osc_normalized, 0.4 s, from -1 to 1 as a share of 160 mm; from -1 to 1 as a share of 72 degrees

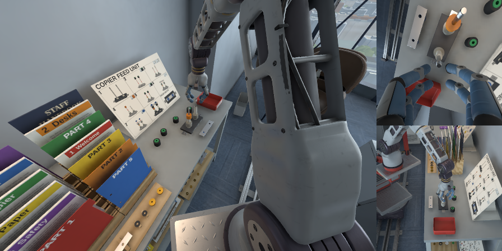R 901 36 127, 2 0 -100, 27 96 1, 29, tips 18 -24 146, 18 22 145, -18 21 145, -18 -21 145. Head -9 47. Camera 307 177 574, 67 -11 -73, -16 -99 0

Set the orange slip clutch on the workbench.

[-0.362, 0.195, 0.232, 0.003, 0.004, -0.011, 0.37, 0.000, 0.000, 0.000, 0.000, 0.000, 0.000, 0.000, 0.000, 0.000, 0.000, 0.000, 0.000, 0.000, 0.000]
